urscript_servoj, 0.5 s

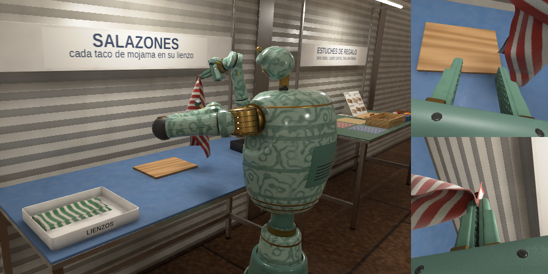R joints 76 -13 -17 99 131 135 58, 583 -47 524, 89 19 -42, 43 1 90, 2. L joints 83 36 -82 131 59 -106 116, 496 83 278, 84 -16 -52, -17 -98 3, 42. Torso joints 404. Base. Camera -756 1182 643, 71 -67 -24, -68 -73 2
servoj([1.3344, -0.2232, -0.2894, 1.7193, 2.2801, 2.3492, 1.0098]) # right
rq_move(250) # right
servoj([1.4433, 0.6367, -1.4267, 2.2881, 1.0370, -1.8477, 2.0225]) # left
rq_move(157) # left
set_torso([0.404])
set_base([0.000, 0.000, 0.0000])

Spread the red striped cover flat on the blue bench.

servoj([1.3590, -0.2251, -0.3565, 1.6678, 2.3395, 2.2957, 1.1256]) # right
rq_move(254) # right
servoj([1.4115, 0.5729, -1.4934, 2.3390, 0.6667, -1.8690, 2.0547]) # left
rq_move(164) # left
set_base([0.000, 0.000, 0.0001])
